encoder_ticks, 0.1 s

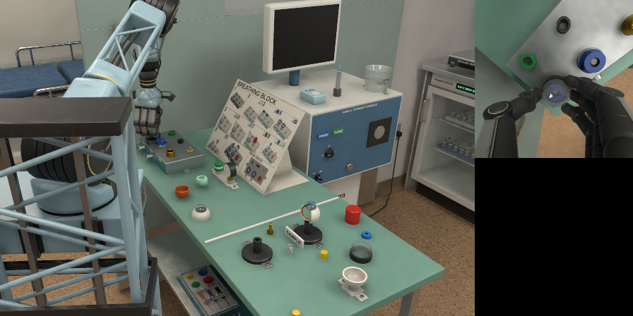R joints 19 63 30 70 -33 55 -145, 897 -39 85, 1 0 -100, -95 31 -1, 48, tips 0 -33 175, 30 27 176, 0 38 178, -30 27 176. Torso joints 618. Base. Camera -779 -287 790, 89 -4 -45, -5 -100 0
2261,2763,2391,2844,1673,2676,393,48,0,-33,175,30,27,176,0,38,178,-30,27,176,618,0,0,2048

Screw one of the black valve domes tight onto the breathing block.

2233,2746,2333,2849,1733,2659,640,33,0,-19,171,30,25,176,0,23,176,-30,24,176,618,0,0,2048
